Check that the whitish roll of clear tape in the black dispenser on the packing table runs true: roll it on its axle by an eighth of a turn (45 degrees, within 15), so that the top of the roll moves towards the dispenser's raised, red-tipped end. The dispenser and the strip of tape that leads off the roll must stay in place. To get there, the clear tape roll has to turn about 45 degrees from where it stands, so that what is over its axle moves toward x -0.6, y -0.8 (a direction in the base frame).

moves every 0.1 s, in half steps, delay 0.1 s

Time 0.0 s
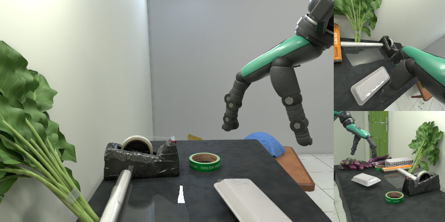C512 R541535366500600500433500575119t521486652i530630654m506630655

hold
R491498508500502500500t500506501i500494501m500494500
R475496520500506500500t500511501i500489501m500488500
R458494535500512500500t500511501i500488501m500488500
R444492546500516500500t500512500i500489500m500488500
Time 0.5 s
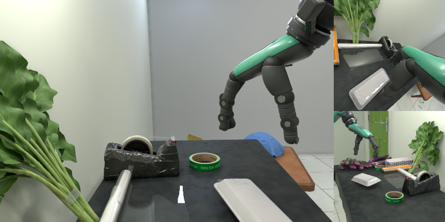C512 R536535370500600500437500578103t522496653i530619655m506620654

R433490555500518500500t500512500i500489500m500488500
R425490562500520500500t500512500i500490500m500488500
R422490564503520501500t500513500i500490500m500488500
R422492564503520501500t500511500i500489500m500488500
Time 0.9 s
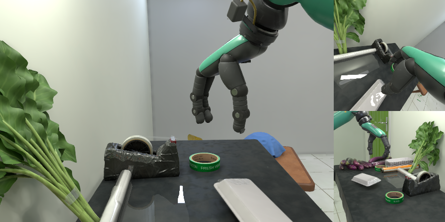C512 R520533383500600500449501586075t521511653i530606655m506605655

R422494564501520502500t500510500i500489500m500488500
R420496565501520502500t500509500i500490500m500495500
R420498565501522502500t500502500i500495500m500495500
R422502564501522502500t500502500i500497500
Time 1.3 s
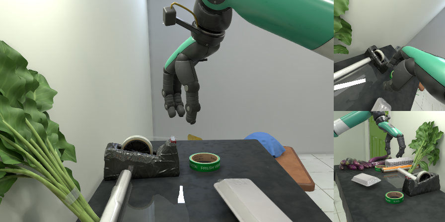C512 R502532397500600499464501593053t521521653i530594655m506595655

R423504566503520501500t500499500i500498500m500499500
R422508564503520501500t500504499i500496499m500499499
R421514562501520502500t500502500i500499500m500499500
R424520560501520502500t500503500i500499500
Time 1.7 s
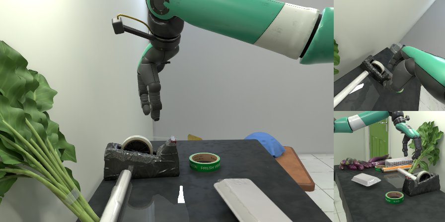C512 R484534411501600499479501598048t522523653i530591654m506593654

R436524553502518503500t500501500i500502500
R449530540502514503500
R469532526503510501500i500501500
R486526511503506501500t500499500
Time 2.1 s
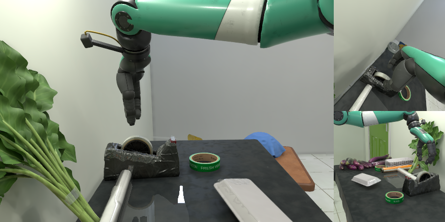C512 R473540420501600499491501600048t522524653i530592655m506592655

R497516502501504502500
R500508500
hold
hold
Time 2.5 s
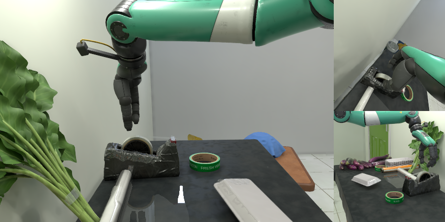C512 R472542421501600500493500600049t522524653i530592655m506592655

R499512503t500503500i500496500m500497500
R500526507t500504500i500495500m500495500
R500536507t500504500i500495500m500495500
R498538504t500504500i500495500m500495500
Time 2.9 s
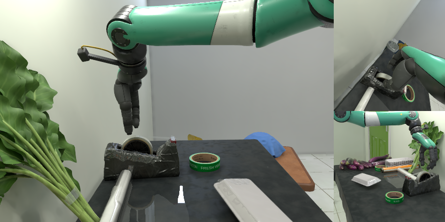C512 R472547422501600500493500600041t522527653i530588655m506588655

R498536501501502502500i500495500m500495500
R500530500t500503500i500494500m500495500
R502522499t500503500i500494500m500495500
R500514500t499504500i500494500m500495500
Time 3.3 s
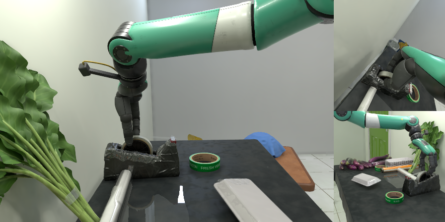C512 R472554422500600500493500600031t522530653i530581655m506582655

R500506500i500494500m500495500
R500502500t500504500i500494500m500495500
Rt500504500i500494500m500495500
Rt500504500i500499500m500495500
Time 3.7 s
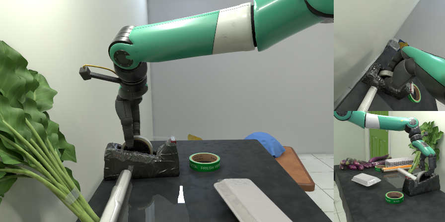C512 R472555422500600500493500600021t521534653i530575655m506576655

Rt500504500m500498500
Rt500504500i500500499m500500499
Rt500505500
Rt500505500
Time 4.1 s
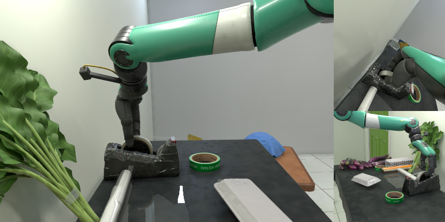C512 R472555422500600500493500600017t522539653i530576655m506576654

Rt500501500
R504498500500500507500t500503499i500496499m500498499
R510498501499500517500t501508498i500493498m500496499
R514498501498500527500t501511497i500491498m500495499
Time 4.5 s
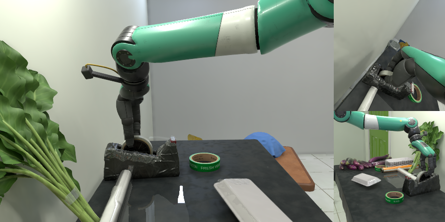C512 R473555422494600500493500600015t522540653i530575655m506576654

R517498501498500532500
R520498502497500534500t501511497
R521500499499500536500m500495498
R521502499499500536500
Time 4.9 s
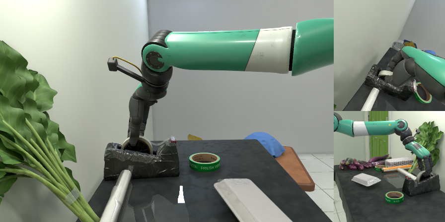C512 R476554422469595498493500600014t522541653i530574655m506575655

R519504500499500536500i500492497
R519506500497500534500
R519506500498500532500
R514504501499500526500
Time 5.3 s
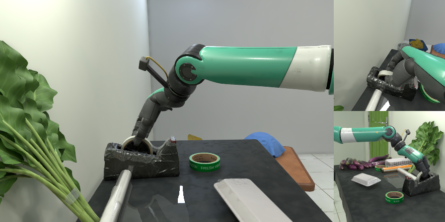C512 R479554423445584496493500600014t522541653i530574655m506575655

R510504501498500520500
R504502500
R502500499
hold
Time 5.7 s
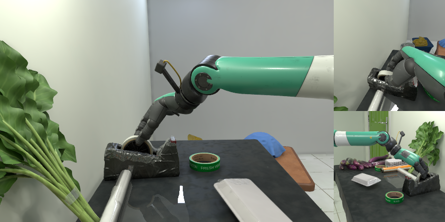C512 R480555423438578496493500600014t522541653i530574654m506575655

R500500500500500500500
hold
hold
R502498499t501508498i499494499m500497499
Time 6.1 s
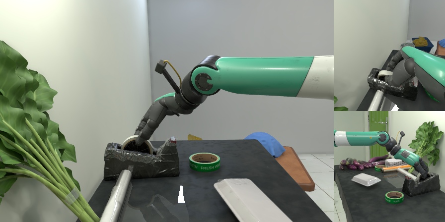C512 R480555423438578496493500600014t522541653i530574654m506575655

Rt500503499i500498499m500499499
R502496499t500499500i500501500m500501500
R504494500t500499500m500501500
R509488499t500498500i500501500m500502500
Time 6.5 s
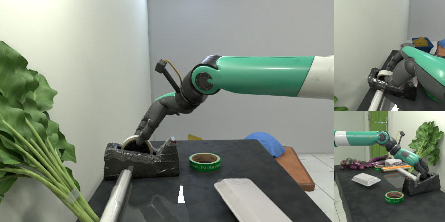C512 R480554423438578496493500600017t521539653i530576655m505576655

R512482500t500497500i500502500m500502500
R517470501t500494500i500506500m500506500
R520456502t500490500i500511500m500510500
R520442502t500486500i500515500m500514500
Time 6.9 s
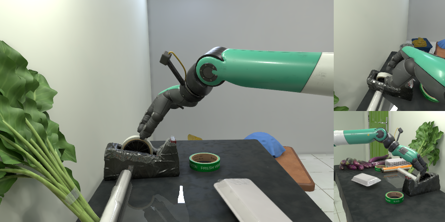C512 R484547423438578496493500600029t521534653i530582655m505583655

R517432501t500483500i500517500m500515500
R512434500t500482500i500517500m500516500
R506444499t500481500i500517500m500517500
R503458501t500482500i499518500m500519500
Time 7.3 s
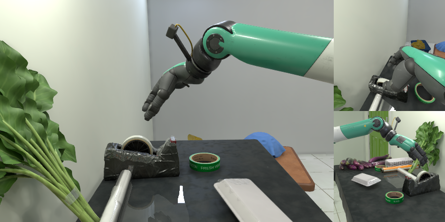C512 R487534423438578496493500600070t521513654i530603655m505602655

R501470502t500484500i499518499m500519499
R498486501t500483499i500514500m500519499
Rt500485498i500513499m500516499
hold
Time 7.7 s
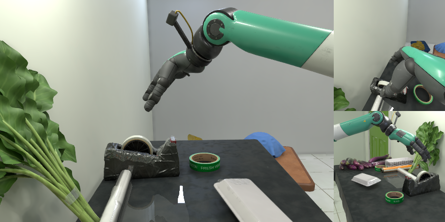C512 R487530423438578496493500600114t521491653i530625655m505626654

R500498500i500505499
hold
hold
hold
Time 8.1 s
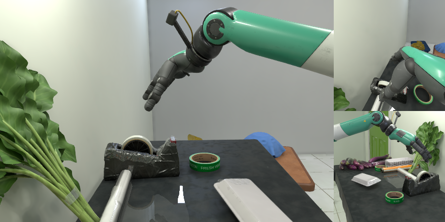C512 R487530423438578496493500600119t521487652i530630654m505630654

hold
hold
hold
hold
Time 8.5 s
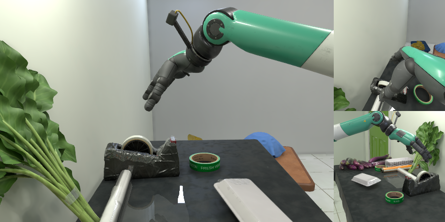C512 R487530423438578496493500600119t521487652i530630654m505631654

hold
hold
hold
hold
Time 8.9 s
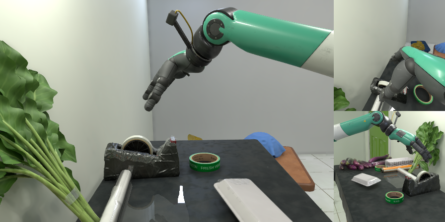C512 R487530423438578496493500600119t521487652i530630654m505631654

hold
hold
hold
hold
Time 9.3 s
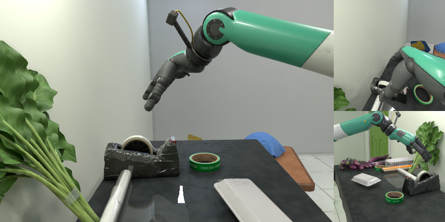C512 R487530423438578496493500600119t521487652i530630654m505631654

hold
hold
hold
hold
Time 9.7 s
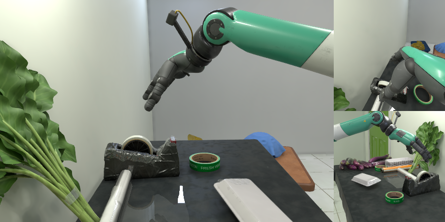C512 R487530423438578496493500600119t521487652i530630654m505631654

hold
hold
hold
hold
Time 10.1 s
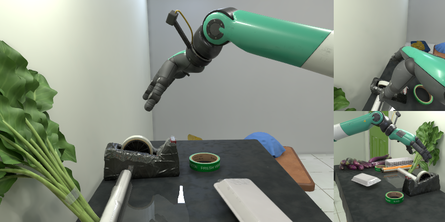C512 R487530423438578496493500600119t521487652i530630654m505631654

hold
hold
hold
hold
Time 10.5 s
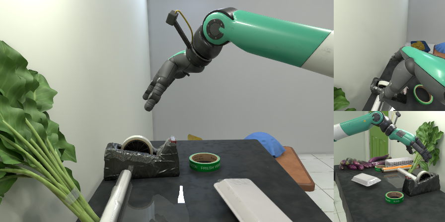C512 R487530423438578496493500600119t521487652i530630654m505631654

done
